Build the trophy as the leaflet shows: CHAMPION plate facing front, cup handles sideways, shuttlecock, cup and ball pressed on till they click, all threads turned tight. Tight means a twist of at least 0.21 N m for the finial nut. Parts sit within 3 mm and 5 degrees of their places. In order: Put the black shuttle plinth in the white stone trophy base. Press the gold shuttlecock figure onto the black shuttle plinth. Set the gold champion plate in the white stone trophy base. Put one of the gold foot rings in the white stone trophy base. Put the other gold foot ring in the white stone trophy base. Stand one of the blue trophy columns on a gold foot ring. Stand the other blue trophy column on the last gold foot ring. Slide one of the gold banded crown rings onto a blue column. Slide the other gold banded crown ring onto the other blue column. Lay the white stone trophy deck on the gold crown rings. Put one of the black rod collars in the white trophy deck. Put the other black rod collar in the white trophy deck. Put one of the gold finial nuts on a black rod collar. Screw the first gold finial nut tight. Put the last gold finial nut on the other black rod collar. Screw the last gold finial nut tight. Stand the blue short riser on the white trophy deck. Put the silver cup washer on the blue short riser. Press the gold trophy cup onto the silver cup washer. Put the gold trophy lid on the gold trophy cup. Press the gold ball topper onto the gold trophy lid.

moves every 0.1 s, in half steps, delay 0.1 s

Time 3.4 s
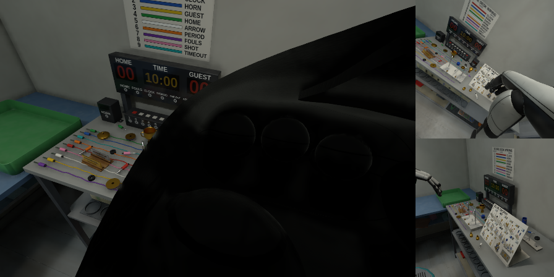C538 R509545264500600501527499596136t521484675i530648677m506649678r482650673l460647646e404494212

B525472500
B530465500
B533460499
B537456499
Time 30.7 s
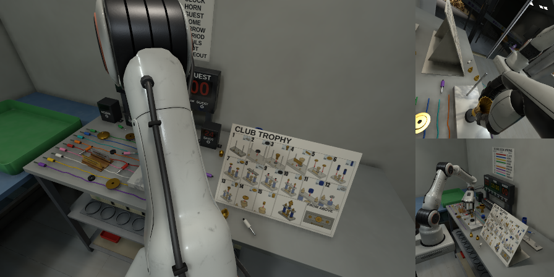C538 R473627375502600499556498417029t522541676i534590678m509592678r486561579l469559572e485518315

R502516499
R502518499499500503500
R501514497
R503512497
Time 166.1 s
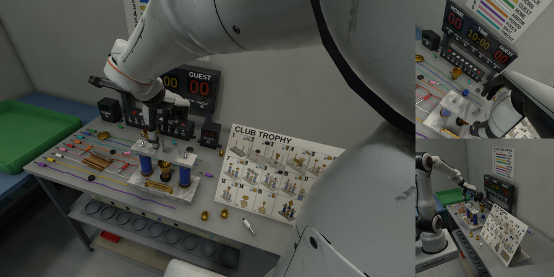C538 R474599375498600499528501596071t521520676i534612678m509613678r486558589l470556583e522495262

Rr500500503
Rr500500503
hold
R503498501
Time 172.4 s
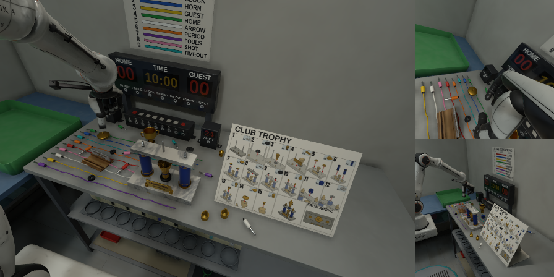C538 R406618413490599495464501593021t523536655i524595657m509562606r486557593l470556584e439503298

R508538510500482504500t501501500i500501501m500500501r500500501l500500501
R507540506500482504500m500500502
R507542506500482504500
R504540505500482504500
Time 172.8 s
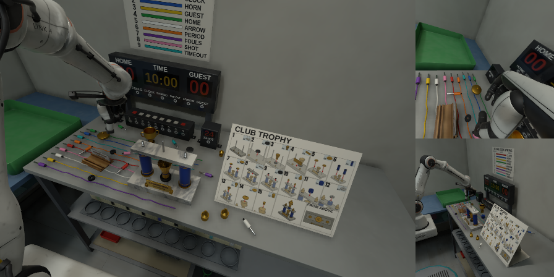C538 R407626416489599493452500588018t524539655i524594657m509562605r486557594l470556585e440508308

R503540503499482503500
R505540502499484503500
R505538502499484503500
R503536501499484503500
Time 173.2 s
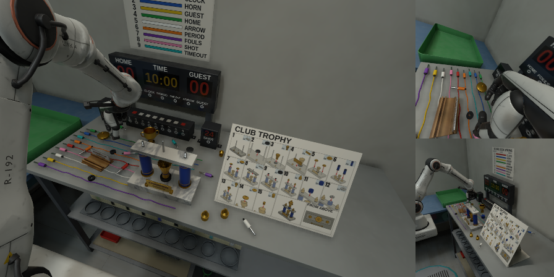C538 R408637418488599490439500579019t524538655i524594657m509562606r486557594l470556585e442515316

R500530500499488503500
R501528497499490503500
R503522497501494502500
R503518497
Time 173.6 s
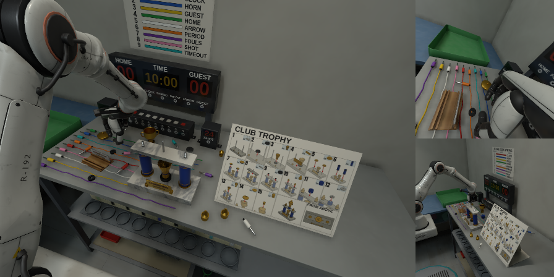C538 R408644418488599488431500573019t524538655i524594657m509562606r486557594l470556585e443520322

R502510499
hold
R501498497
hold
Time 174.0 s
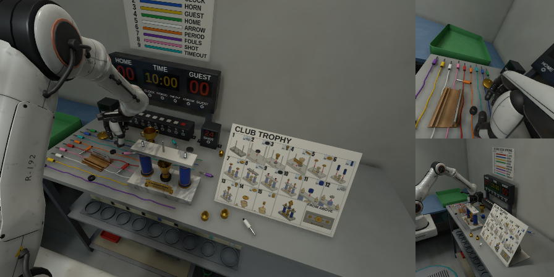C538 R408647418487598488430500572019t524538655i524594657m509562606r486557594l470556585e443522324

hold
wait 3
R500496496
hold
hold
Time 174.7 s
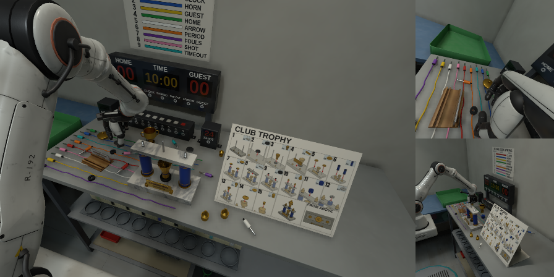C538 R408647418487598488430500572019t524538655i524594657m509562606r486557594l470556585e443522324

hold
R491516488
R483534479
R486550482
R494554491
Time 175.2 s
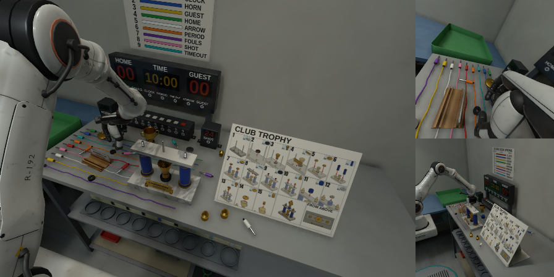C538 R406651416487598488430500572019t524538655i524594657m509562606r486557594l470556585e442522324

R500548494
R501532497501500502500
R501514497
Rt499500500
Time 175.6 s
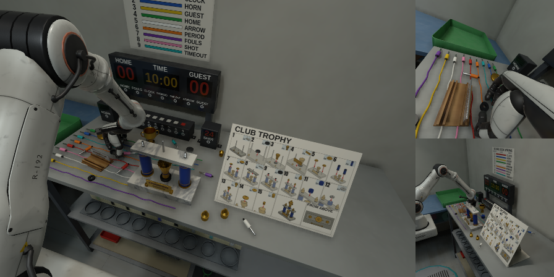C538 R405661415487598488430500572018t525538654i525594656m509562606r486557594l470556585e442527328

Rt499500501
hold
Rt500503501i500498501
Rt500505501i500496501
hold
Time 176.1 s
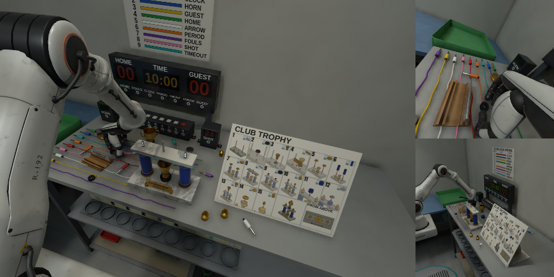C538 R405661415487598488430499572016t525540654i525593656m509562606r486557594l470556585e442527329

Ri500495500
R502504495i500495500
Rt499501500
Rt499497500i500500501
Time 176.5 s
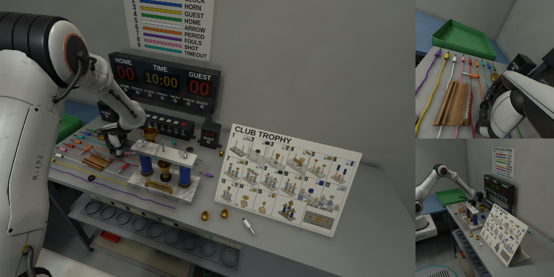C538 R405661415487598488430499572010t525544654i525588656m509561605r486557594l470556585e442527329

Rt499500500i500499500m500500499r500500499l501500499
Rt500502499i501497499m500500496r500500496l501500496
Rt501504499i501496498m500499495
Rm500500495r500500496l501501496
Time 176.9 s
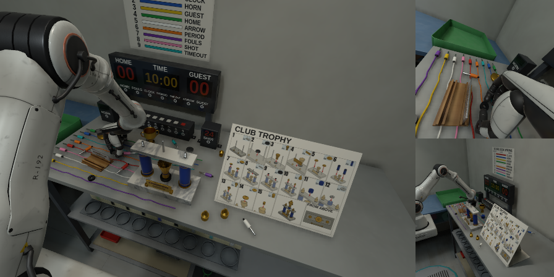C538 R405661415487598488430499572009t525543653i525587656m509562603r486557592l470556583e442527329

Rt500505499i500495499m500500495r500500496l501501496
R500504496m500500495r500500496
Rm500500496r500501496l500501497
Rt501505500m500500496r499501496l500501497
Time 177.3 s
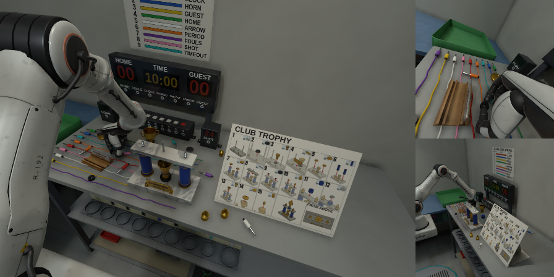C538 R405661415487598488430499572008t524544653i525585655m509561596r486557587l470557578e442527329

Rm500500496r499501496l500501497
Rm500500496r499501496l500501497
hold
Rt501505499m500502498r500502498l500501497
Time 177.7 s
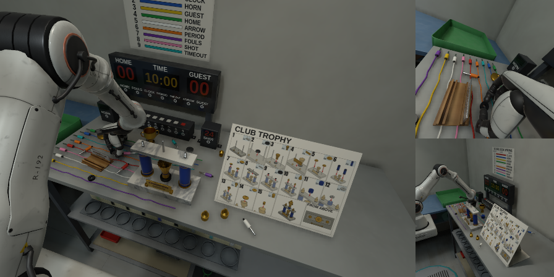C538 R406661415487598488430499572008t525545653i525586656m509561592r486558582l469559574e442527329

R501504497
R501498497m500502498r500502498
R500490496
R500482496
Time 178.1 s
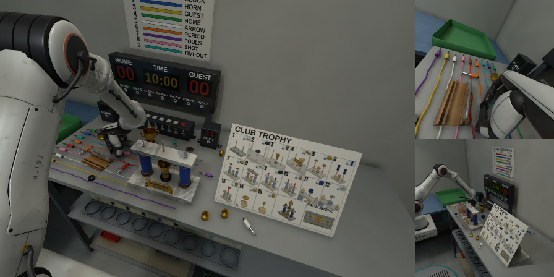C538 R406661415487598488430500572009t525545654i525586656m509564589r486560580l469559572e442527328

R501476497r499502499
R501466497t500503499i500497499m500500501r499501500l500500501
R501454497i500498500m500500503r500500502l501499502
R501436497500504500500m500499504r500499503l501499503
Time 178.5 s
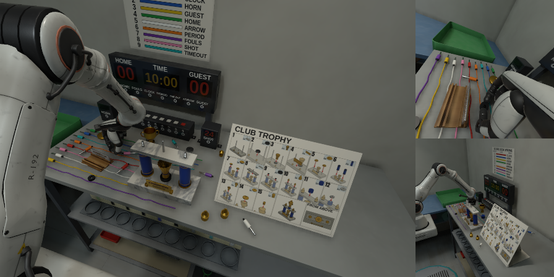C538 R405655415487598488430499572009t525545654i525585656m509564589r485561580l469559572e442524326

R505422496500508500500t501503499m500499504r500499503l501499503
R510406494500510500500i500497499
R515400490497510499500t501504499m500501500l501500500
R522398485497510499500i501496498m500501498r500501498
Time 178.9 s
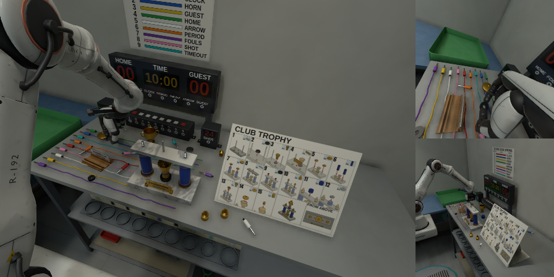C538 R407637414486598490435499576008t525545654i525585657m509563594r486560583l469558575e442515317

R529400480498510501500t501505498m500501497r500501497l500501498
R539406474498510501500t501506498i501495498m500500497l500501498
R549412465497510499500r500501498
R559420459497510499500t501507498i501494498
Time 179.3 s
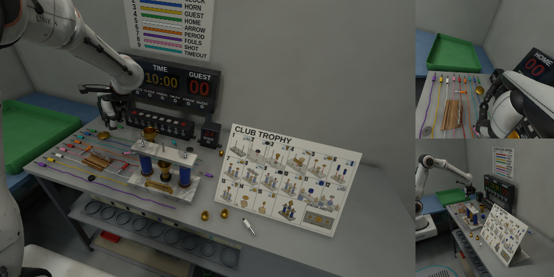C538 R414616409485598491441499581008t525545655i525585656m509564590r486561581l469559573e444506303

R568432454497510499500m500500499r500501499l500500499
R576446448497510499500
R581456444497510499500
R584468441496510501500
